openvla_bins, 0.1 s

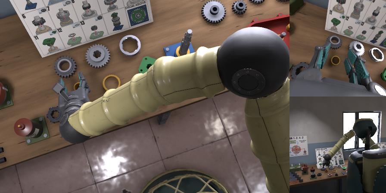R -230 -39 1004, -23 -51 83, 94 -33 6, 54. Base. Camera 1822, 0 -20 -98

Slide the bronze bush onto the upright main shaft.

128 128 131 128 128 128 122 128 128 128
